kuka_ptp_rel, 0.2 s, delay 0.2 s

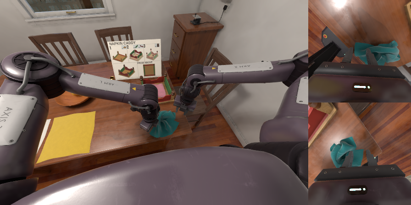R joints 102 57 -121 119 -68 -5 5, 393 -244 101, 0 0 -100, -57 -82 0, 40. L joints 96 3 -114 105 -66 0 58, 342 -40 89, 0 0 -100, 73 -68 0, 40. Torso joints 716. Base. Head -12 56. Camera 125 -17 665, 54 -11 -83, -21 -98 0

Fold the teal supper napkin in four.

R: PTP_REL {A1 -1.07, A2 -1.34, A3 0.25, A4 0.60, A5 0.22, A6 -0.99, A7 3.17}
L: PTP_REL {A1 -0.29, A2 -0.78, A3 -0.03, A4 -0.78, A5 0.07, A6 0.12, A7 -0.46}
